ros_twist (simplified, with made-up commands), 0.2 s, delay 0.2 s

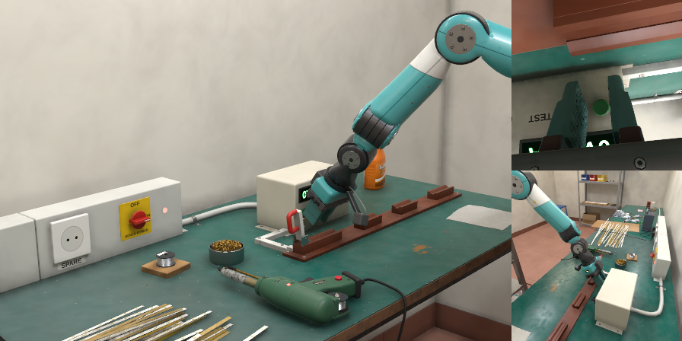R 822 102 53, 57 0 -82, 0 100 0, 23. Camera -177 1321 558, 67 -69 -25, -72 -69 -1

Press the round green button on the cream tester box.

twist: {linear: {x: -0.108, y: 0.003, z: 0.167}, angular: {x: 0.01, y: -0.01, z: 0.01}}
gripper: {position: 0.092}
